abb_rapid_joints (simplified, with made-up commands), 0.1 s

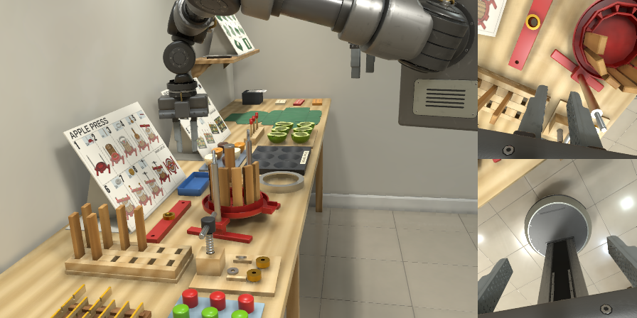R joints 129 9 -85 139 -64 33 -131, 281 -60 365, 0 0 -100, 0 -100 0, 110. L joints 113 32 -125 88 -68 20 -94, 581 318 227, 0 0 -100, -84 -53 0, 24. Torso joints 739. Base. Camera -88 1142 511, 51 -81 -29, -85 -53 -5
T_ROB_R: MoveAbsJ [129.4,9.0,-84.9,139.0,-64.4,32.5,-130.6], v10, fine, tool0;
T_ROB_R: g_MoveTo 110.0;
T_ROB_L: MoveAbsJ [113.1,32.2,-125.3,87.9,-68.3,20.1,-94.1], v10, fine, tool0;
T_ROB_L: g_MoveTo 23.9;
Set_torso [738.6];
Set_base [0.0,0.0,0.0];

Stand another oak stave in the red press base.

T_ROB_R: MoveAbsJ [129.5,9.1,-84.9,139.1,-64.4,32.6,-130.5], v10, fine, tool0;
T_ROB_L: MoveAbsJ [114.0,35.8,-129.0,83.5,-67.8,21.7,-106.8], v300, fine, tool0;
